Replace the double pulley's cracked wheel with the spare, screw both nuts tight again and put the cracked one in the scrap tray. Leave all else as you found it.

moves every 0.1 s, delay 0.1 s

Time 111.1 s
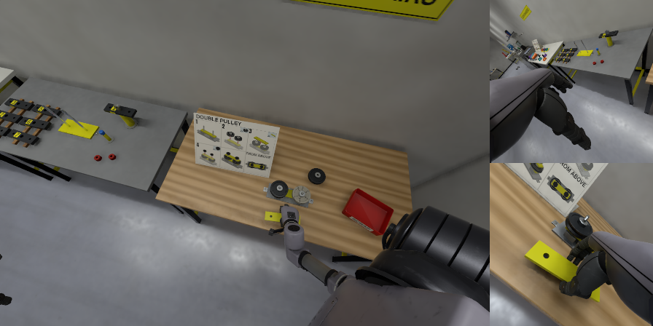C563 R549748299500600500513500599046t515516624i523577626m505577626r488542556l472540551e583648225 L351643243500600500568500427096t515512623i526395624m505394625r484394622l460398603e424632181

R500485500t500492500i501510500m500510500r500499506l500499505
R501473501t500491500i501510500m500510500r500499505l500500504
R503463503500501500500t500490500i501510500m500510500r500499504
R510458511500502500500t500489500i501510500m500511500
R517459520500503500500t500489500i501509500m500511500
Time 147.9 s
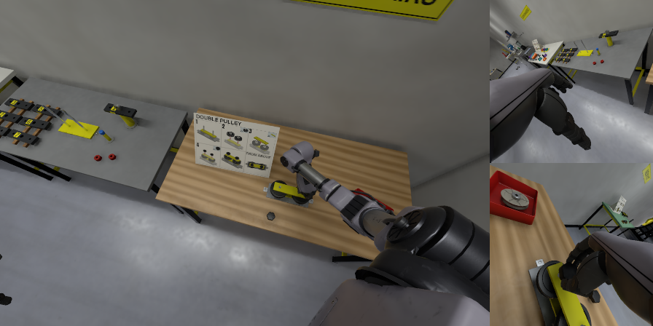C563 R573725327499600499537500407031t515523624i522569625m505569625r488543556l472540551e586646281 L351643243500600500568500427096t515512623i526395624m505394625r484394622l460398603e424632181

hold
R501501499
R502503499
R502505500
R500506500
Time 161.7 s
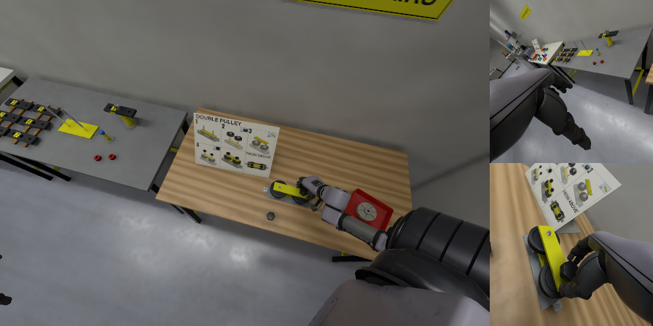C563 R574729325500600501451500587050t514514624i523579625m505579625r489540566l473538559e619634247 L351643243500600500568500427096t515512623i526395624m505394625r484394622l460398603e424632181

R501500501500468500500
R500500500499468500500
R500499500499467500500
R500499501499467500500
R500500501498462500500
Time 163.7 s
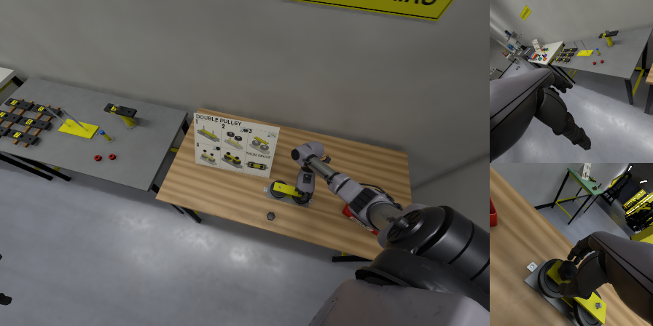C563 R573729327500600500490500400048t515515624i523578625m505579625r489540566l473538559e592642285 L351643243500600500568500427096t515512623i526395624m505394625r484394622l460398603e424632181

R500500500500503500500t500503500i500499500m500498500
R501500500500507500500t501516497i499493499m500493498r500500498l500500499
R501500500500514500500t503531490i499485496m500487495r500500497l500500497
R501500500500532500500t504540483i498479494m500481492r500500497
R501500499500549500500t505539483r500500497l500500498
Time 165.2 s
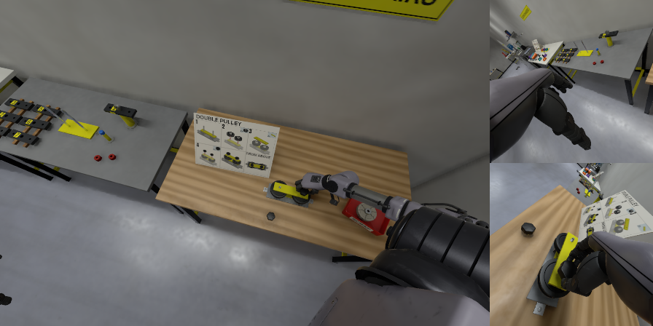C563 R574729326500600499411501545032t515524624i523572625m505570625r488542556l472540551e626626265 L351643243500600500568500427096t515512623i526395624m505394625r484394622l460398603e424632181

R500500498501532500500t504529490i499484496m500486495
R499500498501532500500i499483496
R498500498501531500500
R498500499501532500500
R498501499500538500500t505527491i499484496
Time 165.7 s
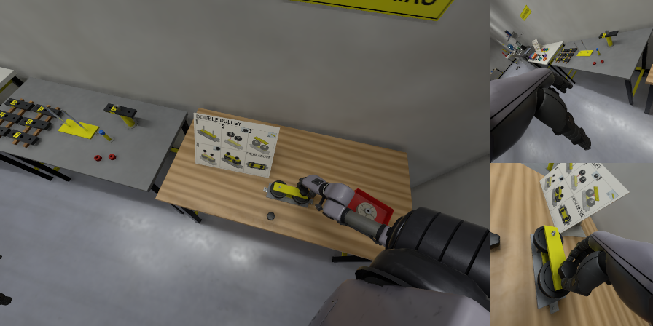C563 R574729326500600499449501586031t515525624i523572625m505570625r488543556l472540551e619634248 L351643243500600500568500427096t515512623i526395624m505394625r484394622l460398603e424632181

R498501499500547500500
R498500499501554500500t504526492i499485496m500487496
R497500500501558499500t504525492m500488496
R497500500500559499500t504524492
R497500501500560499500i499486496m500489496
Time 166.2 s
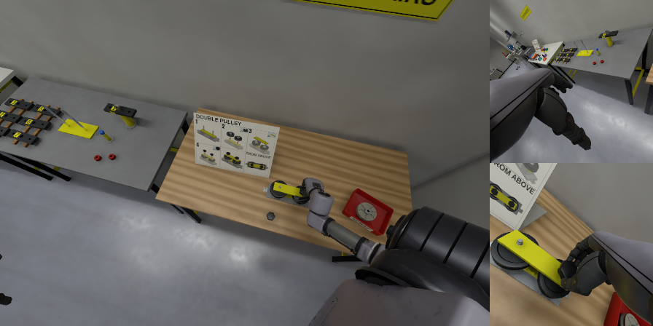C563 R574729326499600500531500595031t515524624i523572625m505570625r488543556l472540551e605643241 L351643243500600500568500427096t515512623i526395624m505394625r484394622l460398603e424632181

R497500501500559499500
R497500501500559500500t504526492
R498500502500560500500t504528491i499485496m500488496
R498500502499560499500t504529490i499484496m500487495
R499500502499559499500
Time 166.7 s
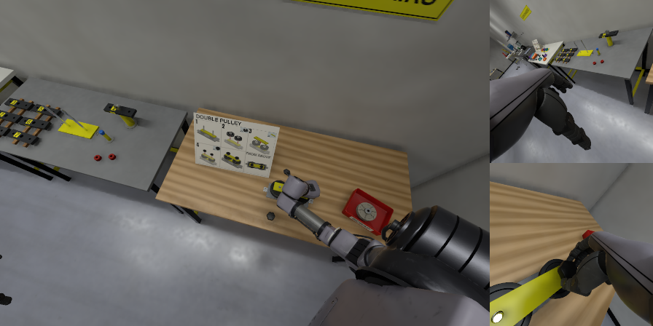C563 R573729326499600501599501516031t515524624i523571625m505570625r488543556l472540551e584652253 L351643243500600500568500427096t515512623i526395624m505394625r484394622l460398603e424632181

R499500502499558500500
R499499502499546500500
R500499502499525500500
R500499501499507500500t505530490i499483496m500486496
hold
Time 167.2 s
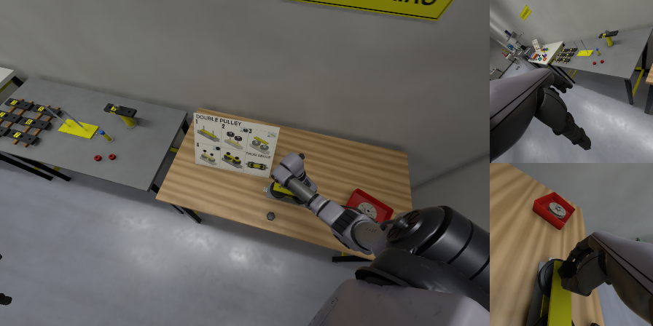C563 R573729326500600501578501437031t515525624i523572625m505570625r488543556l472540551e579650272 L351643243500600500568500427096t515512623i526395624m505394625r484394622l460398603e424632181

hold
Rt504528490i499484496m500487495
Rt504527491
R500499502t504525492i499485496m500488496
hold
Ri499486496m500489496
Rt504524492
hold
Rt503519495i499489498m500491497
Rt501506499i500496499m500497499
R500499502500499500500t500499500i500501500m500501500
R500499502500497500500
R500499501500491500500t500499500
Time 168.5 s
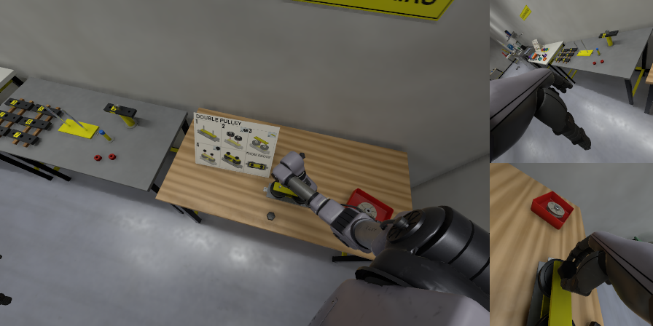C563 R573729326500600500578500437034t515523624i523573625m505571625r488543556l472540551e579650273 L351643243500600500568500427096t515512623i526395624m505394625r484394622l460398603e424632181

R500500501501472500500i500500499m500500499
R500501500501452500500t500497500i500502500m500502500
R499501498500442500500t500493500i501507500m500505500r500499503l500499502
R500500499500440500500t500492500i501507501m500507500r500499505l500499504
R501500498501439500500i500504500m500505500r500499506l500499504
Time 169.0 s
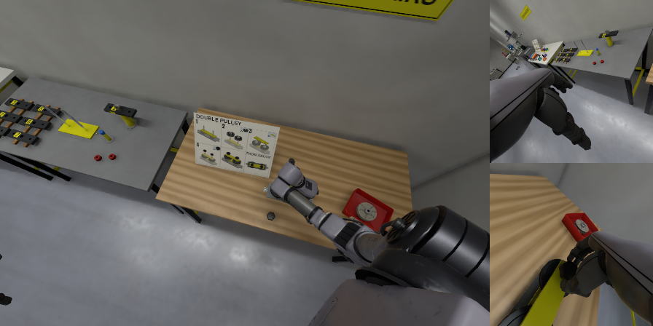C563 R573729327499600500600500491042t515520624i523577625m505575625r488542556l472540551e581652260 L351643243500600500568500427096t515512623i526395624m505394625r484394622l460398603e424632181

R501500497501439500500i500499500m500501500r500499506l500499505
R501500498501440500500r500499505l500499504
R501500499501440501500l500499504
R502500499501440501500
R502500498500441501500r500500501
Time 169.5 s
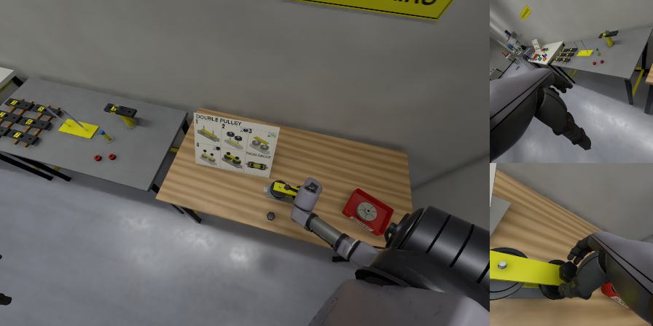C563 R573729326501600499553500585050t515514624i523579625m505579625r489540565l473538558e599646242 L351643243500600500568500427096t515512623i526395624m505394625r484394622l460398603e424632181

R501500499500446501500
R501500500500452502500
R501500500500458502500
R502499501500464501500
R502500501500468501500
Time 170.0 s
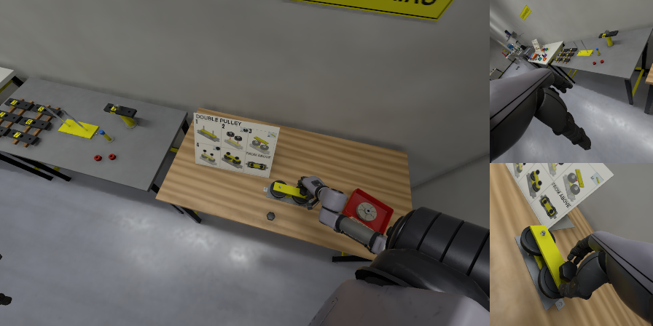C563 R574729326501600500463500593050t515514624i523579625m505579625r489540566l473538560e617636246 L351643243500600500568500427096t515512623i526395624m505394625r484394622l460398603e424632181

R501500501500469501500
R501500500499469500500
R501500500499469500500
R500499500499468500500
R500499501499467500500
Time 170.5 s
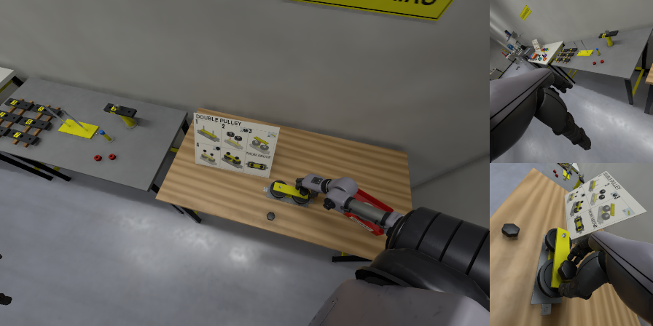C563 R574729326500600501419500558050t515514624i523579625m505579625r489540566l473538560e625629259 L351643243500600500568500427096t515512623i526395624m505394625r484394622l460398603e424632181

R500499501499462500500
R499499501498455500500
R499499501498448500500
R499499501498443500500
R499499500498441500500
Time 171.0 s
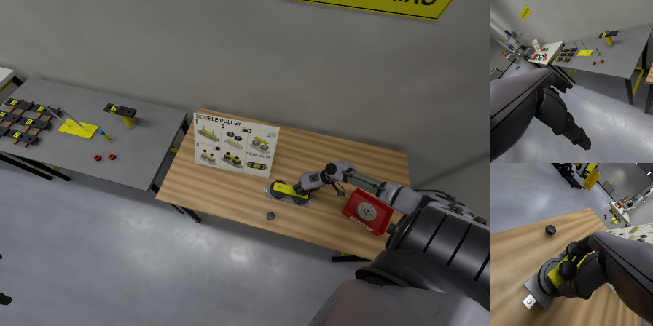C563 R574729327501600502401501486050t515514624i523579625m505579625r489540566l473538560e621627277 L351643243500600500568500427096t515512623i526395624m505394625r484394622l460398603e424632181

R499499500498439500500
R499500500499440499500
R499500500499440498500
R499500500499448498500
R499499500499472498500
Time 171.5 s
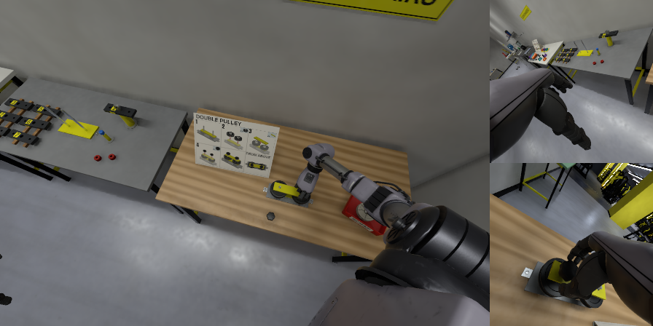C563 R574729327498600501466501406050t515514624i523579625m505579625r489540566l473538560e598639285 L351643243500600500568500427096t515512623i526395624m505394625r484394622l460398603e424632181

R501499500499490498500
hold
hold
hold
hold
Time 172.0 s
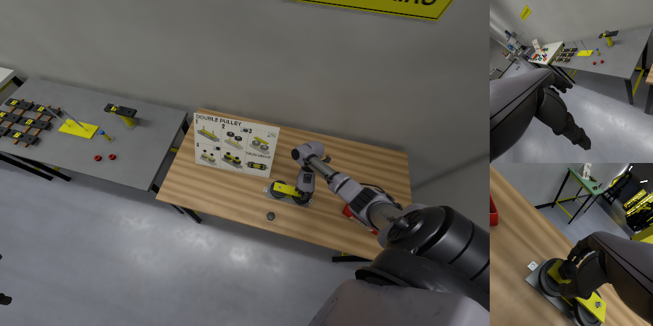C563 R574729327499600500490500400050t515514624i523579625m505579625r489540566l473538560e592642285 L351643243500600500568500427096t515512623i526395624m505394625r484394622l460398603e424632181

R500501498
hold
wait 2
Rt500501500i500499500m500499500
Rt500505500i500496500m500495500
R501500500500501500500t500508500i499492500m500492500
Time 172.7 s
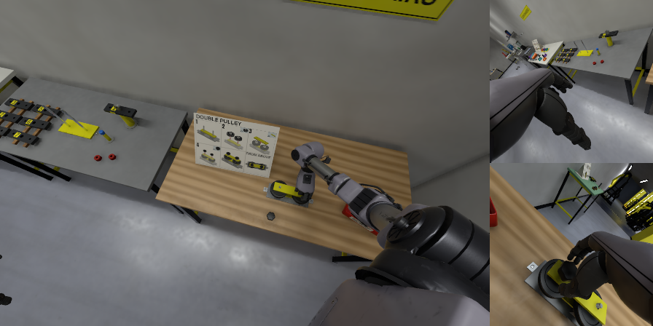C563 R574729326500600500490500400049t515514624i523579625m505579625r489540566l473538560e592642285 L351643243500600500568500427096t515512623i526395624m505394625r484394622l460398603e424632181

R501500500500503500500t500510500i499490500m500490500
R500500500500507500500t500504500i500495500m500495500
R500500500500514500500t500499500i500499500m500499500
R500500500500532500500t502515496i499492498m500493497r500500499l500500499
R501500500500549500500t504532489i499484495m500485494r500500497l500500497
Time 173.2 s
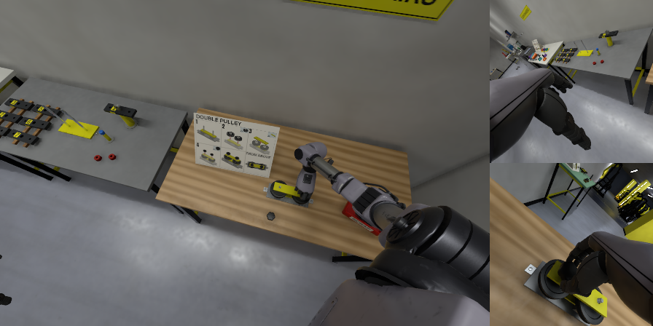C563 R574729326500600500475500403036t515521624i523571626m505571626r489540566l473538560e594641285 L351643243500600500568500427096t515512623i526395624m505394625r484394622l460398603e424632181

R502500500500559500500t505543482i498478493m500479491
R502500500500559501500r500500497l500500498
R502499499501559501500i498477492m500478491r500500497l500500498
R501499499501559501500t507539484i498478493m500479492l500500498
R501499499500553501500t507535487i498480494m500481493r500500497l500500498
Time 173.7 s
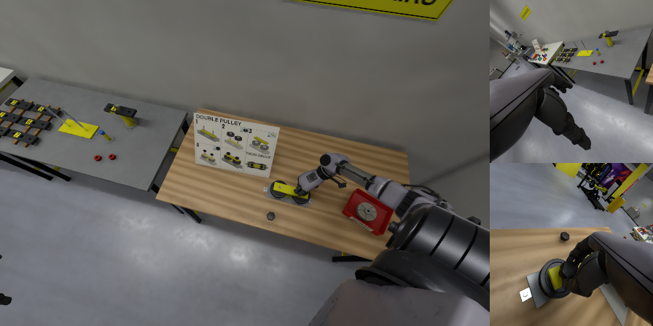C563 R574729326501600500404501474031t512524624i523570625m505570625r489541561l473538556e617630280 L351643243500600500568500427096t515512623i526395624m505394625r484394622l460398603e424632181

R502500499500548500500t507531489i499483495m500484494l500501498
R502500499501543500500t506525493i499486497m500487496r500501497l500501498
R502500498501537500500t505522494i499487497m500488496l500501498
R501500498501533500500t504520494i499488497m500489496r500501498l500501498
R501500498501532500500t503518495m500489496r500501498
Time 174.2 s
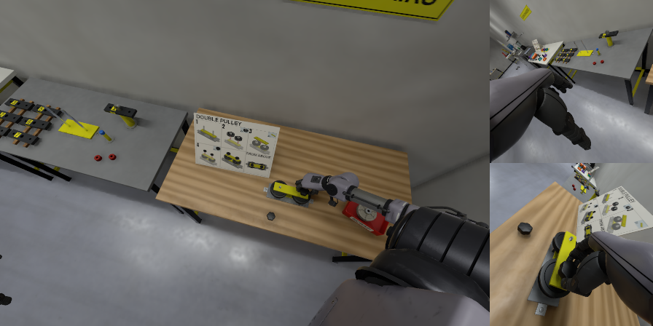C563 R574729326500600499413501550032t515524624i523571626m505570625r488541557l473539552e626627265 L351643243500600500568500427096t515512623i526395624m505394625r484394622l460398603e424632181

R501500498501532500500r500501499l500501499
R500500498501531500500t503522493i499485496m500487495
R499500498501531500500t503526492i499483496m500485495r500501500
R499500498501532500500t503529490i498482495m500484494
R499500498500537499500m500483494
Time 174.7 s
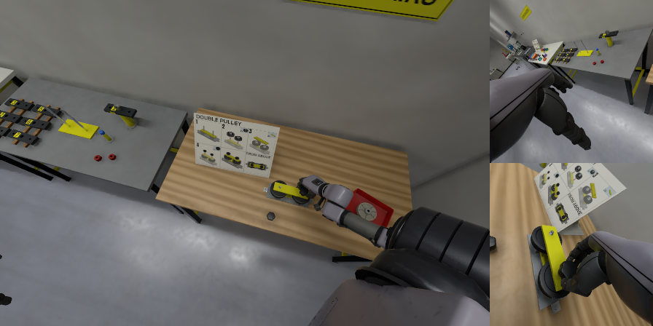C563 R574729326499600500454500589032t515524624i523571626m505571625r488543556l472540551e619634248 L351643243500600500568500427096t515512623i526395624m505394625r484394622l460398603e424632181

R499500498500546499500m500484494
R499500498501551499500t505528491
R499500499501556500500t505527491i499483495
R499500499500559500500t504525492i499484496m500485495
R498500500500560499500m500486495
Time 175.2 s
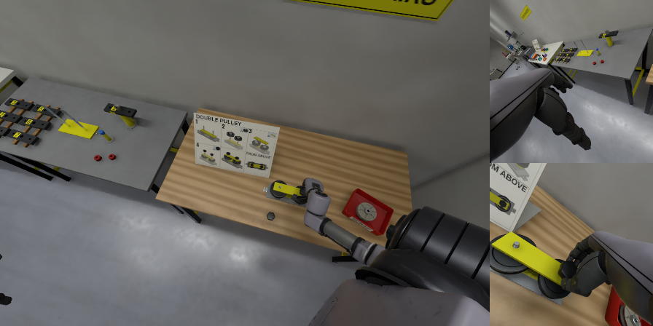C563 R574730326499600500540500592032t515524624i523571625m505570625r488543556l472540551e605643241 L351643243500600500568500427096t515512623i526395624m505394625r484394622l460398603e424632181

R498500500499560499500t503524493i499485496
R498499500499561499500m500487495
R498499500499560499500
R498500501499559499500t503524493
R499500501499560500500m500488496
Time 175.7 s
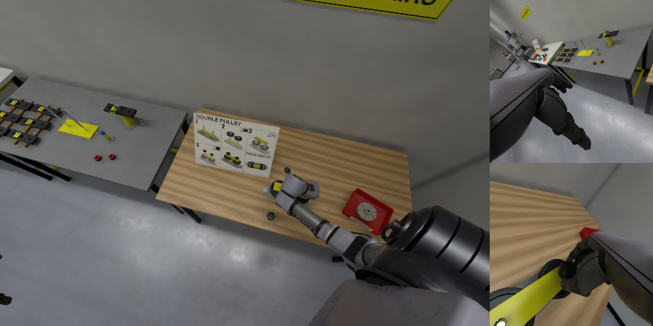C563 R573730326499600501600501509032t515524624i523571625m505570625r488543556l472540551e585652253 L351643243500600500568500427096t515512623i526395624m505394625r484394622l460398603e424632181

R499499501499561500500m500487496
R499499501498548499500t504525492
R499499501498526499500
hold
hold
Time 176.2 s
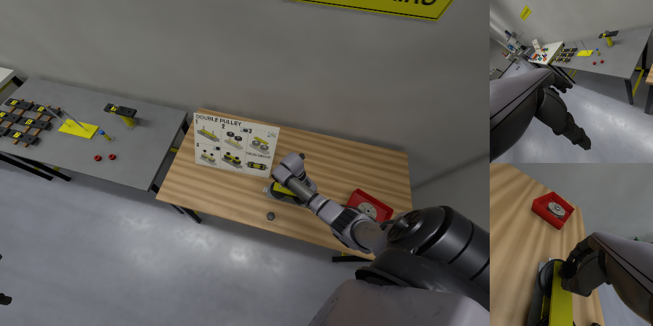C563 R573730326500600500577500436032t515524624i523571625m505570625r488543556l472540551e579650272 L351643243500600500568500427096t515512623i526395624m505394625r484394622l460398603e424632181

Rt503519495i499488497m500490496
Rt502510498i499494499m500494498
Rt500501500i500499500m500499500
R499499500500498500500t499500500i500501500m500501500
R500499500500496500500t500499500
R500500500500484500500
R500500500500464501500t500499500i500500499m500501500
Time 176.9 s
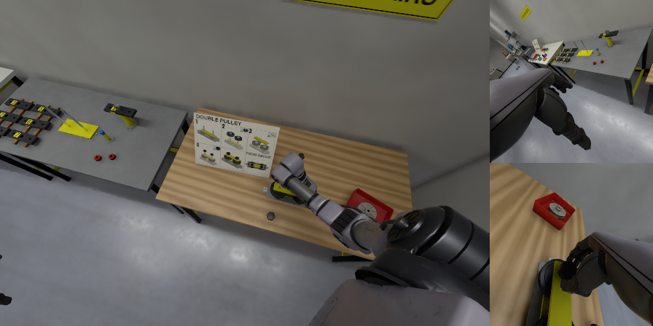C563 R573729326500600500580500440036t515521624i523573626m505572626r488543556l472540551e579650272 L351643243500600500568500427096t515512623i526395624m505394625r484394622l460398603e424632181

R499501498500447501500t500496500i500504500m500504500
R499500498501440500500t500493500i501508500m500508500r500498504l500499504
R500500498501439499500m500506499r500497506l501498505
R501500498501440500500i500503500r500497507l501498506
R501500499501439500500i500499500r500499505l500499504
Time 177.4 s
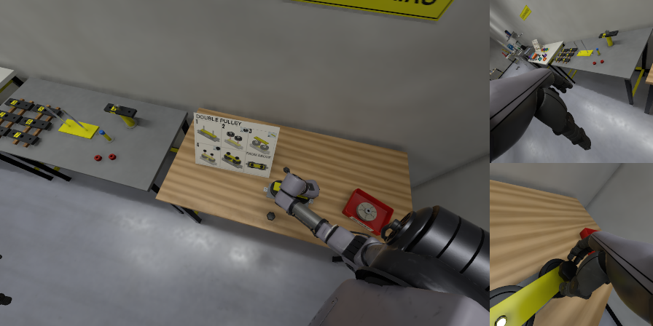C563 R573729326500600499595500533050t515515624i524581625m505579625r489541561l473538555e584652253 L351643243500600500568500427096t515512623i526395624m505394625r484394622l460398603e424632181

R501500499501440500500r500500504l500500503
R501500499501439501500
R502500499501440501500l500500501
R502499499501443501500
R501499499500450501500
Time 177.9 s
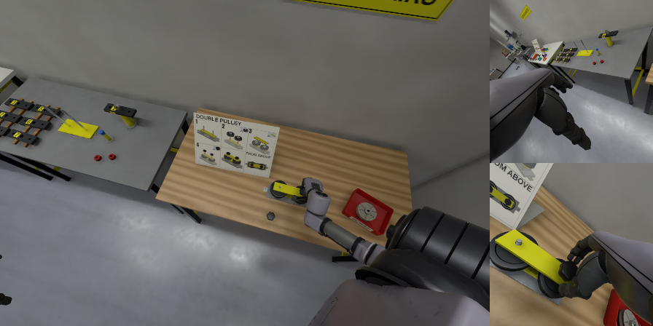C563 R574730326501600500515500599050t515514624i523579625m505580625r489540566l473538559e605643241 L351643243500600500568500427096t515512623i526395624m505394625r484394622l460398603e424632181

R501499500500455501500
R501499500500460502500
R501500501500464501500
R501500501500468501500
R500500501500469500500
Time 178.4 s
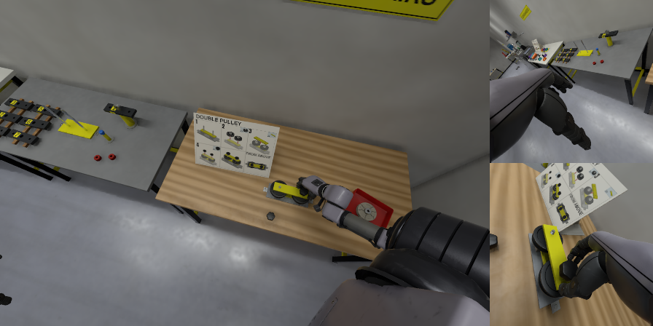C563 R574730325500600500443500582050t515514624i523579625m505580625r489540566l473538559e619634248 L351643243500600500568500427096t515512623i526395624m505394625r484394622l460398603e424632181

R501499500499469500500
R501499500499468500500
R500499501499468500500
R500500501499466500500
R500499501499458500500
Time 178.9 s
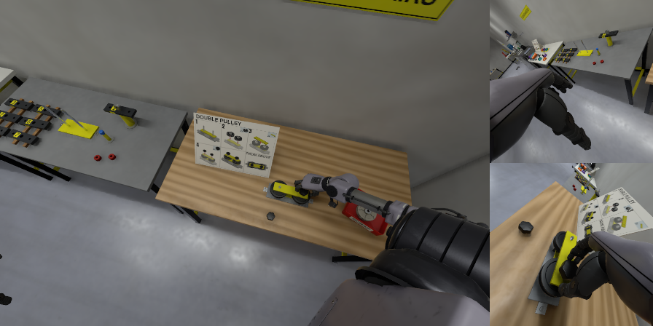C563 R574730325501600501408500539050t515514624i523579625m505580625r489540566l473538559e625627264 L351643243500600500568500427096t515512623i526395624m505394625r484394622l460398603e424632181

R500498501499452500500
R499498502498446500500
R499499501498442500500
R499500501498441500500
R500500500499440499500
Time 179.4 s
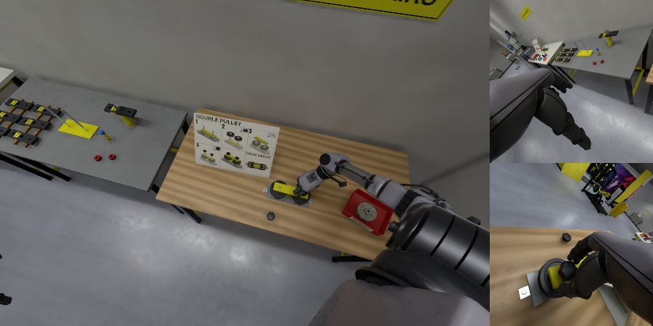C563 R574729326499600501414500449050t515514624i523579625m505580625r489540566l473538559e616630280 L351643243500600500568500427096t515512623i526395624m505394625r484394622l460398603e424632181

R499500500499439498500
R500500500499440498500
R499499500499457498500
R500499500499481498500
hold
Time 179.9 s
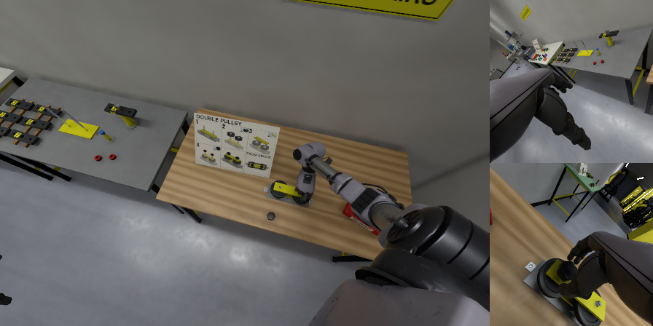C563 R573729326498600500489500401050t515514624i523579625m505580625r489540566l473538559e594642285 L351643243500600500568500427096t515512623i526395624m505394625r484394622l460398603e424632181

hold
R500500499500501499500t500501500i500499500
Rt500504500i500496500m500496500
R501500500500501499500t500508500i499493500m500493500
R500500500500503500500t500510500i499490500m500490500
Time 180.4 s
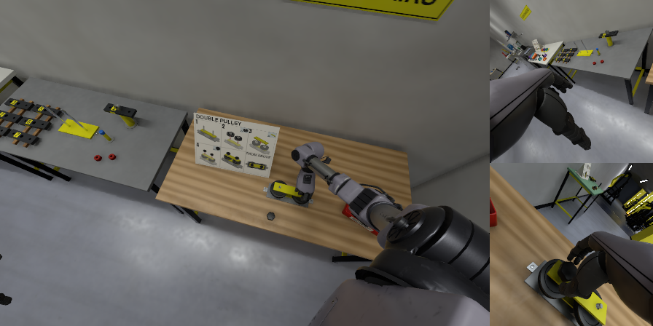C563 R574729326500600500490500401046t515516624i523577625m505577625r489540566l473538559e592642285 L351643243500600500568500427096t515512623i526395624m505394625r484394622l460398603e424632181

R500500500500507500500t500510500i500495500m500490500
R501500500500514500500t500498500i500499500m500496500
R501500500500529500500t501508498i500495499
R501501500500543500500t503525493i499486497m500490496r500500498l500500498
R502500500500550500500t505540484i498479493m500483492r500500497
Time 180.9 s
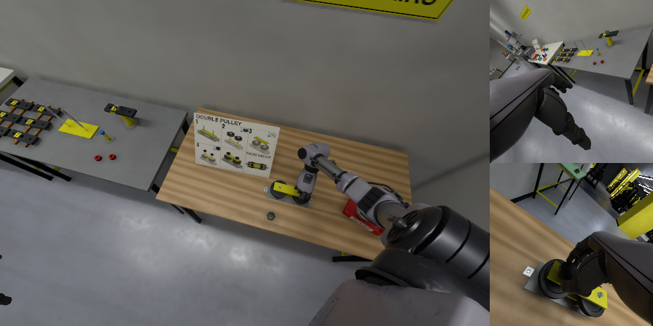C563 R574729326500600500459500409034t514522624i523571626m505570625r489540566l473538559e597640285 L351643243500600500568500427096t515512623i526395624m505394625r484394622l460398603e424632181

R502500500500552501500t506542482i498477492m500481491r500500497l500500497
R501500500500552501500t507542482i498475492m500479492r500500497
R501499500500553501500t507542481r500500497l500500498
R501499499501552500500r500500497l500500498
R501500499501551500500t507541482i498476492m500480491r500501497l500500498
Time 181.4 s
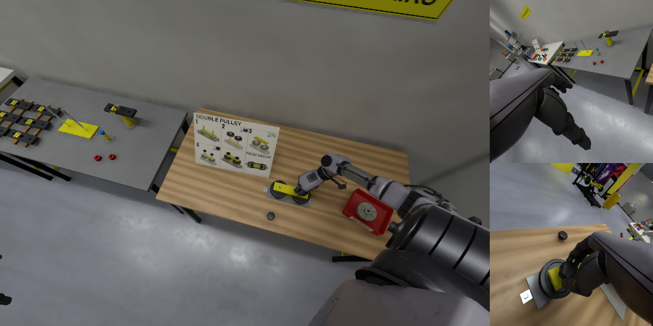C563 R574730326501600499402500478031t513525624i523571626m505570625r489540560l473538556e617629279 L351643243500600500568500427096t515512623i526395624m505394625r484394622l460398603e424632181

R502500499501546501500t507538484i498477493m500481492r500501497l500501498
R502500499501541501500t507535487i498479494m500483493l500501498
R501500499501537500500t506531489i498480494m500484494r500501498l500501498
R501500499500534500500t505529490i498481495m500485495l500501498
R501500498501532500500t505528491i498482495m500486495r500501499
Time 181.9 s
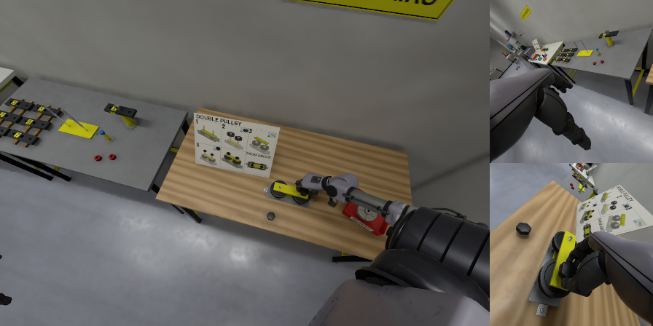C563 R574730326500600499415500552031t514524624i523571626m505570625r488542557l473539552e625627264 L351643243500600500568500427096t515512623i526395624m505394625r484394622l460398603e424632181

R501500498501532500500r500501499l500501499
R500500498501532499500t504529490i498481494m500485494
R500500498501531499500t504531489i498480494m500484494
R500500498501531500500t504533488i498479494
R500500498500537500500t505534487i498478493m500482493
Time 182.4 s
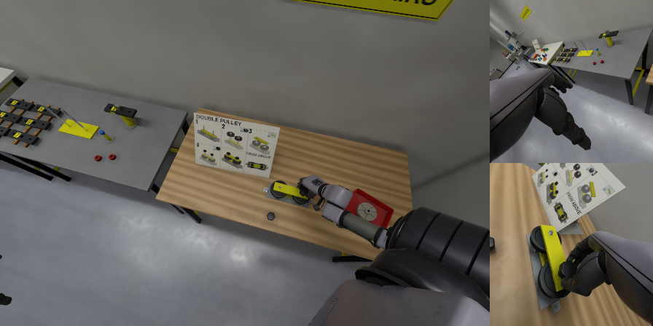C563 R574730326500600500456500590031t515525624i523571626m505570625r488543555l472540551e619634248 L351643243500600500568500427096t515512623i526395624m505394625r484394622l460398603e424632181

R499500498500545500500
R499500499500551499500
R499499499501553499500
R499499499500551499500
R499499499500551499500
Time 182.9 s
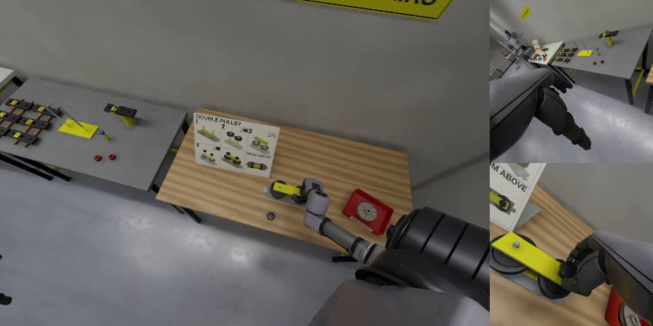C563 R574730326499600500538500593031t515525624i523571626m505570625r488543555l472540551e605643241 L351643243500600500568500427096t515512623i526395624m505394625r484394622l460398603e424632181

R499499499500544499500
R499499499500531499500
R499499499499523500500
R499499500499520500500
R499499500500520499500
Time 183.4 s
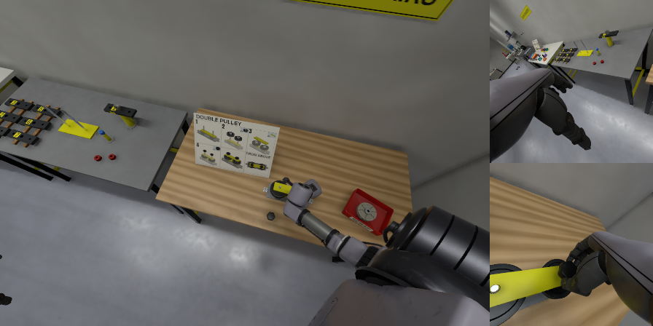C563 R573730326499600500585501552031t515524624i523571626m505570625r488543555l472540551e591650246 L351643243500600500568500427096t515512623i526395624m505394625r484394622l460398603e424632181

R499499499500520499500
R499499499499520500500t506533488i498479494m500483493
R499499499499520500500
R499499499499520500500
R499499499499520500500t508531489i498480494m500484493
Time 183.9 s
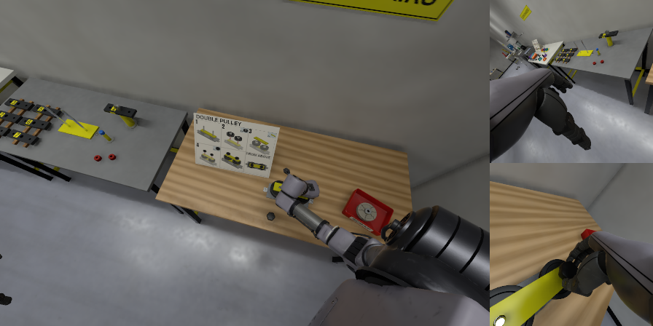C563 R573730326500600501598500520031t513525624i523571626m505570625r488543555l472540551e585652252 L351643243500600500568500427096t515512623i526395624m505394625r484394622l460398603e424632181

R499499499499517500500
R499499498500512500500t509530490i498481495m500484494
R499499498500509500500t509529490
R499499498499508500500t510529490
R499499500499508500500m500485494
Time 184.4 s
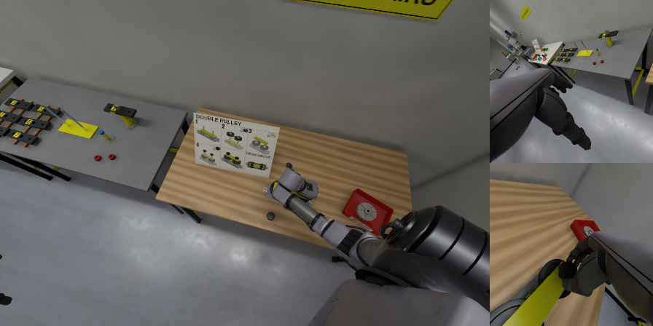C563 R573730326500600501600500497031t512524624i523571626m505570625r488543555l472540551e582652258 L351643243500600500568500427096t515512623i526395624m505394625r484394622l460398603e424632181

R499499500500508500500
R499499500500508500500t510528491i498482495m500486495
R499499500500507500500
R499499501500508500500
R499499501500508500500t512527491i498483495m500487495
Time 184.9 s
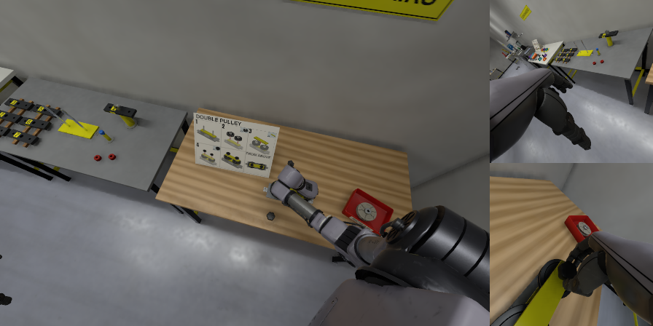C563 R573730326500600500599500486031t511524624i523570626m505569625r488543555l472540551e580652260 L351643243500600500568500427096t515512623i526395624m505394625r484394622l460398603e424632181

R499499501500508500500
R499499502500508501500
R499499502500508501500t513530490i498481495m500487495
R499499502500508500500t514531489i498480494
R500500501500500500500
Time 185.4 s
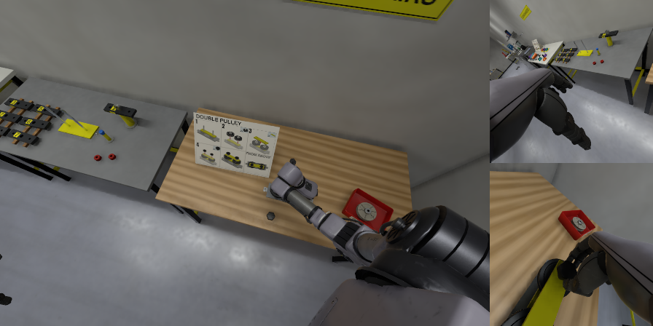C563 R573730325500600500597500474030t511525624i523571626m505568624r488543555l472540551e580652263 L351643243500600500568500427096t515512623i526395624m505394625r484394622l460398603e424632181

R500500501t515531489
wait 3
Rt513530489i498481494
Rt507515497i499491498m500495498
R500500502500501500500t500499500i500500501m500500501
Ri500501500m500501500
hold
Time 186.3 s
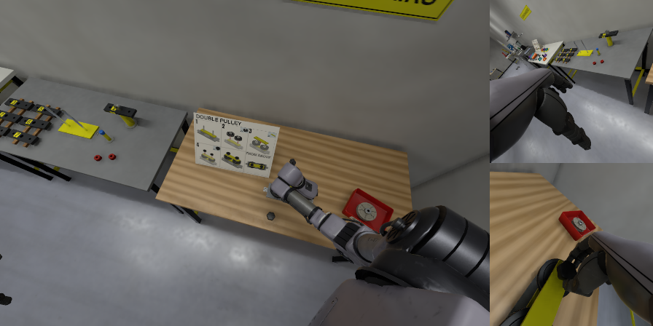C563 R573730325500600500597500476033t511523624i523572626m505568625r488543555l472540551e580652262 L351643243500600500568500427096t515512623i526395624m505394625r484394622l460398603e424632181

R499500501t501500500i500500499m500501500
R499498501t501499500i500501500m500501500
R500493501t502495500i500505500m500505500r500500501l500500501
R500487500500499500500t502492500i501508500m500510500r500499505l500499504
R500481499500492500500t502491500i501509499m500514500l501498505
